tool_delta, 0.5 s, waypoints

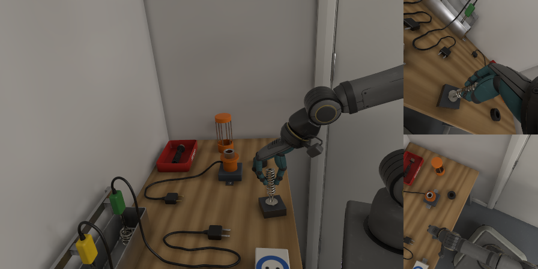R 118 420 593, 0 100 0, -94 0 34, 14, tips 12 26 104, 17 50 105, 3 54 105. Base. Camera 512, -5 43 90, 99 12 0

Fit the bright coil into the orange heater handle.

R495505432500500500486t501514496i500491497m501495498 B500500500
